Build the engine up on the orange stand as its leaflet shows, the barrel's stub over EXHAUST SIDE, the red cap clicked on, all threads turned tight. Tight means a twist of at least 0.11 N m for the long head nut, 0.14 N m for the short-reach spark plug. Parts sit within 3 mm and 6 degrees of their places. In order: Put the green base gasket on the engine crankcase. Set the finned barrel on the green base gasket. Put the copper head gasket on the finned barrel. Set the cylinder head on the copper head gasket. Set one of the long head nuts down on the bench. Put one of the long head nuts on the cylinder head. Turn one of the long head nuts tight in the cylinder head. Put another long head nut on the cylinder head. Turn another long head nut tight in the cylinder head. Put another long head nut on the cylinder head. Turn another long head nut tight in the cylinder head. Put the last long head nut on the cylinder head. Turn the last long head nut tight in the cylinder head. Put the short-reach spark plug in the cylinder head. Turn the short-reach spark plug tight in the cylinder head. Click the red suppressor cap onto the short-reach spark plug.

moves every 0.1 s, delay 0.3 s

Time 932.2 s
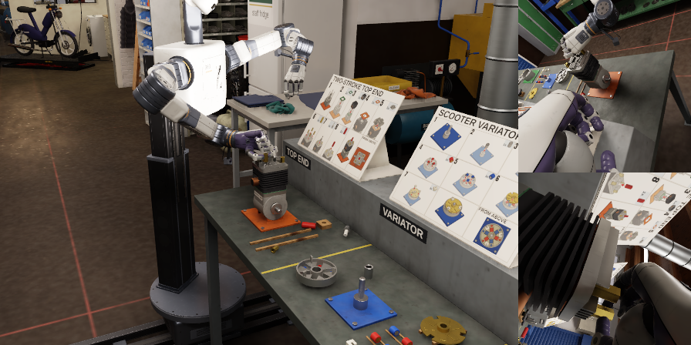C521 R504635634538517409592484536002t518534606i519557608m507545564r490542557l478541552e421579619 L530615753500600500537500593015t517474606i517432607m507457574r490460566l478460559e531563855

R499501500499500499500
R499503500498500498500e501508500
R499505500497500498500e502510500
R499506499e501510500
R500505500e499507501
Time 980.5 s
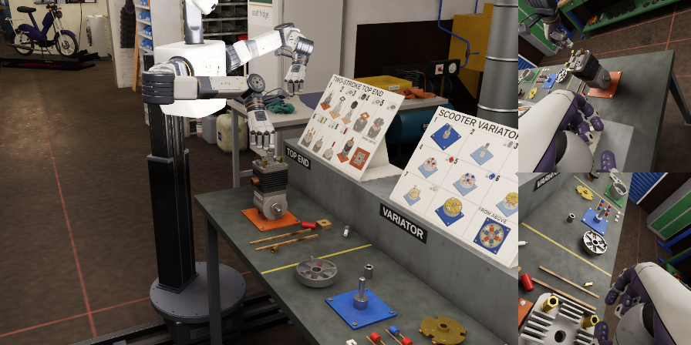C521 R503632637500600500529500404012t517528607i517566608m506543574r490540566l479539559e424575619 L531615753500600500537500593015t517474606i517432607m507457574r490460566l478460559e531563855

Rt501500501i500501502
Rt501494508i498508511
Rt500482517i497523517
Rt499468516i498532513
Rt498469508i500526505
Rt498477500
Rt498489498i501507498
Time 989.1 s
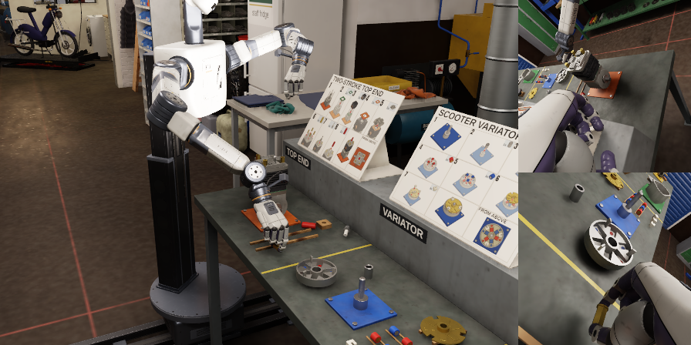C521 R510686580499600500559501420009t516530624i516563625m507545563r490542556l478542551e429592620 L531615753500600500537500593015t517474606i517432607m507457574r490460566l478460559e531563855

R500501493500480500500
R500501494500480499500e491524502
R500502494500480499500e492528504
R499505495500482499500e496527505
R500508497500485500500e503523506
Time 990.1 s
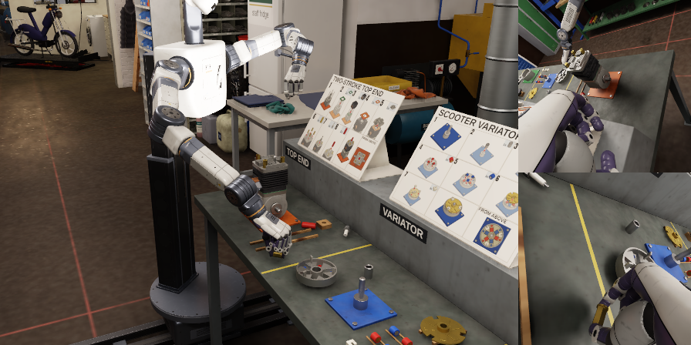C521 R510689574500600500596500472009t516530624i516563625m507545563r490542556l478542551e428605622 L531615753500600500537500593015t517474606i517432607m507457574r490460566l478460559e531563855

hold
hold
Rt501507498i500494498
Rt500502500i500499500
Rt500498500i500501500
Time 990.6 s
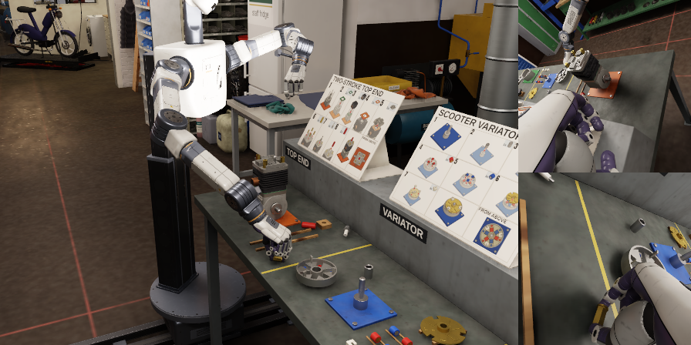C521 R510692574500600500596500473009t516530624i516563625m507545563r490542556l478542551e429607623 L531615753500600500537500593015t517474606i517432607m507457574r490460566l478460559e531563855

Rt500496500i501503500
Rt500493500i500506500m500500501r500500501l500500501
Rt500491500i500509500m500499505r500499504
Rt499494500i499506500m500498507l501498505
Rm500498508r500499507l500499503
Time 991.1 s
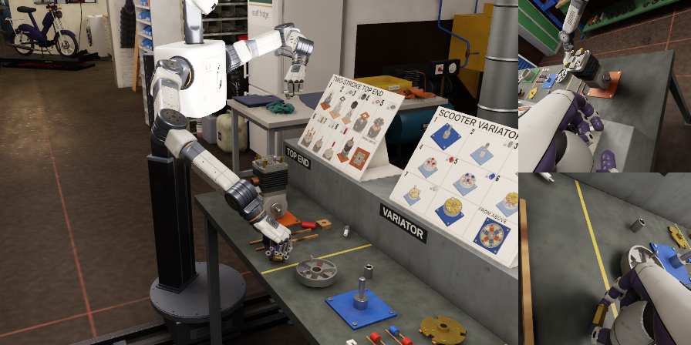C521 R510692574500600500596500473012t516528624i516565625m507545563r490542556l478542551e429607623 L531615753500600500537500593015t517474606i517432607m507457574r490460566l478460559e531563855

Rm500500506
Rm500501504r500499504l501498503
Rr500500502l501498503
Rl501499504
Rm500500501r500500501l500500502
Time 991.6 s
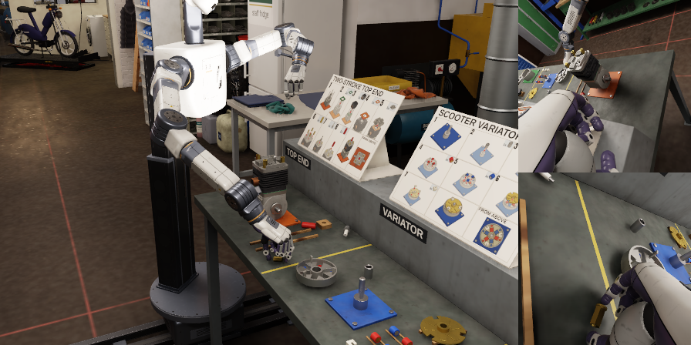C521 R510692574500600500596500473023t515520624i515573625m507542572r490540563l478540555e429607623 L531615753500600500537500593015t517474606i517432607m507457574r490460566l478460559e531563855

hold
R500492500
R500482499
R500474499
R499474500
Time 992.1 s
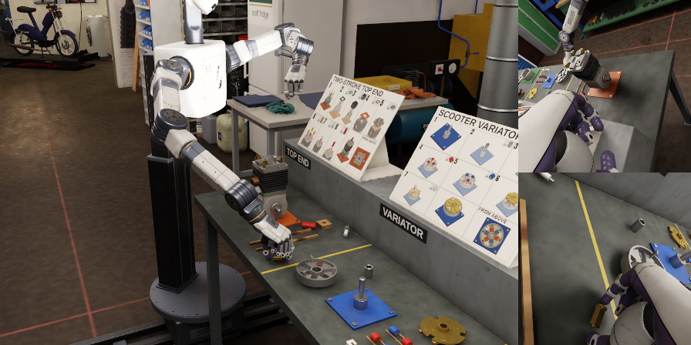C521 R510692574500600500596500473023t515520624i515573625m507543574r490540566l479539559e429607623 L531615753500600500537500593015t517474606i517432607m507457574r490460566l478460559e531563855

R500481501
R500490500
hold
hold
hold
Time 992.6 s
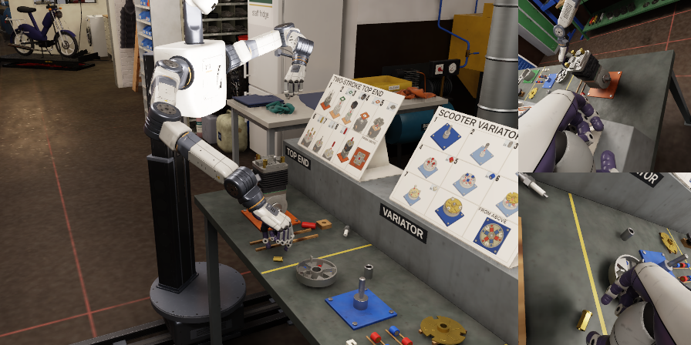C521 R510682574500600499596500473023t515520624i515573625m507543574r490540566l479539559e425601621 L531615753500600500537500593015t517474606i517432607m507457574r490460566l478460559e531563855

Ri500501500
Rt500495501i500507501
Rt500485502i500515502
Rt501477501i500525500
Rt500474498i500524498
Rt500481497i500517497
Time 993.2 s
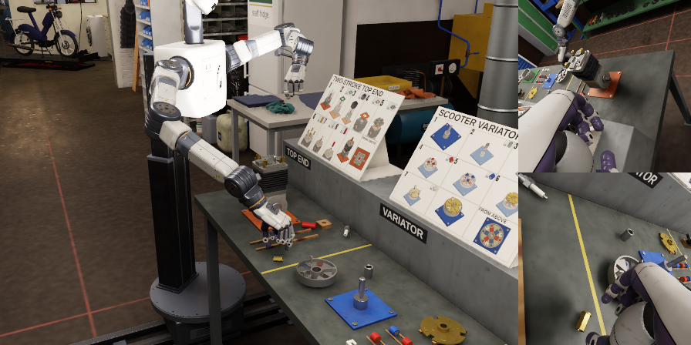C521 R510681574500600500596500473028t515518625i515577626m507543574r490540566l479539559e424601621 L531615753500600500537500593015t517474606i517432607m507457574r490460566l478460559e531563855

hold
hold
hold
hold
hold
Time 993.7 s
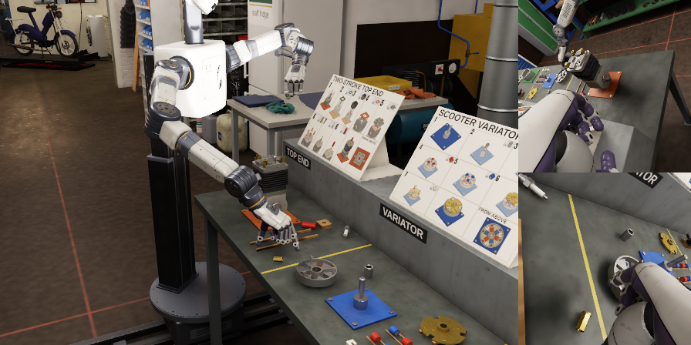C521 R510681574500600500596500473072t515488623i515605624m507543574r490540566l479539559e424601621 L531615753500600500537500593015t517474606i517432607m507457574r490460566l478460559e531563855

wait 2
R500500500501502500500t500503501i500498501
R500501500502509499500t500516501i500483500
R500502500504517499500i500483499
R499503500505524498500t500512499i500487496e500487497
R499503499505528497500t500508494i501487483
R499503499505529496500t501511487i501489485
R499504500505529496500t501510484i502490488
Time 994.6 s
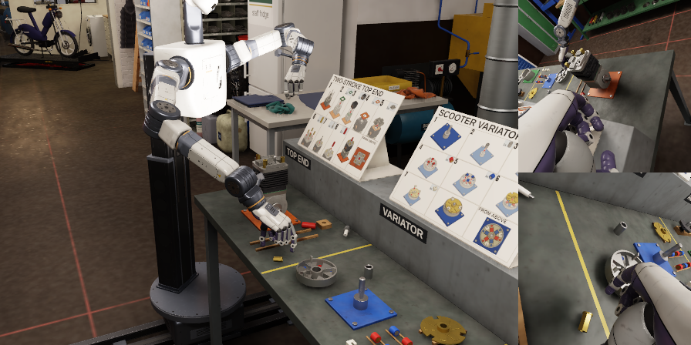C521 R510682574501600503591500459049t515502624i515589624m507543574r490540566l479538559e424600621 L531615753500600500537500593015t517474606i517432607m507457574r490460566l478460559e531563855

R499504501505530495500t501509488i501491497e496503500
R499505502505533494500t501511493i501494499e494511501
R498504501504536493500t501510498i501495500
R499504500503537492500t500504499i500496500
R499504501502538492500i500497500
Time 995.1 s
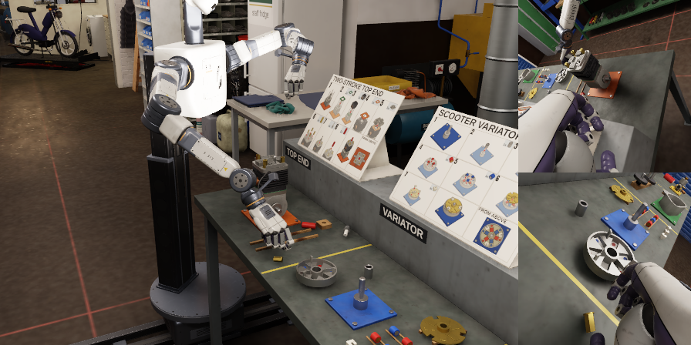C521 R510684575511599509562500421026t516517608i517572608m507543574r490540566l479538559e424595620 L531615753500600500537500593015t517474606i517432607m507457574r490460566l478460559e531563855

R499505502502538492500t500499500
R499504503501537492500t500503500
R499504502500532493500t500503500
R500504502499524494500t500502499i500497499m500500499r500500499l500501500
R500502500499515496500t500502500i500499500m499500500r500501500e509502502
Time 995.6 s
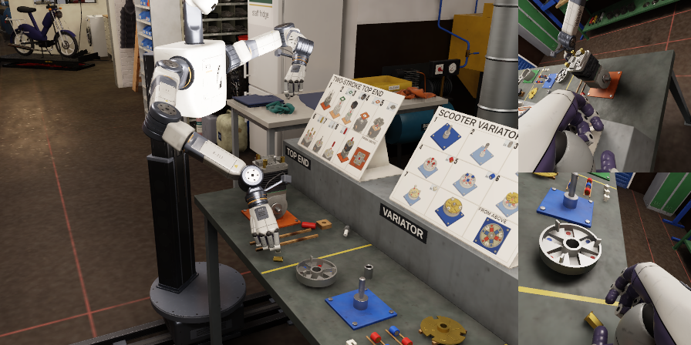C521 R510686575527596501504500400018t517523606i517567608m507543574r490540566l479538559e424601621 L531615753500600500537500593015t517474606i517432607m507457574r490460566l478460559e531563855

Rt500501500i500498500r500501500
Ri500501500m500500501r500500501
Ri500501500
hold
R500504500
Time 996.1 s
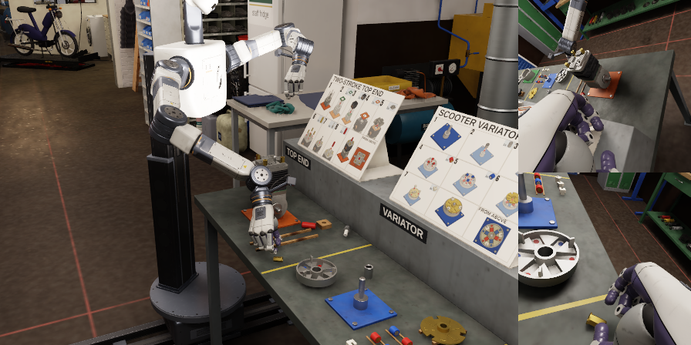C521 R510687575533594491475500403013t517527606i517566607m506543574r490541566l478539559e428604622 L531615753500600500537500593015t517474606i517432607m507457574r490460566l478460559e531563855

R499513500
R499520500
R499521500
R500518500
R500515500
R500510500
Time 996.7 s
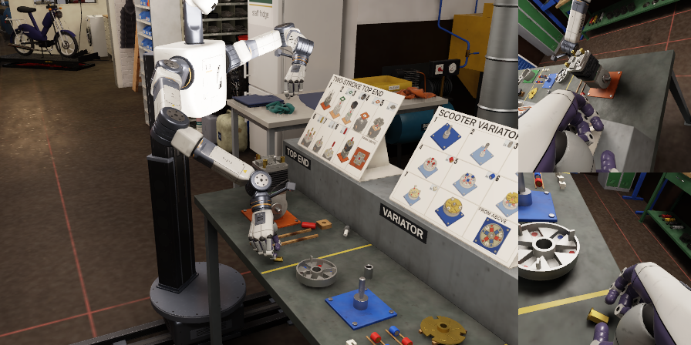C521 R510692575533594491475500403014t517527606i517567607m506543574r490540566l478539559e430606623 L531615753500600500537500593015t517474606i517432607m507457574r490460566l478460559e531563855

R500505500
hold
hold
Rt500504500i500496500
hold
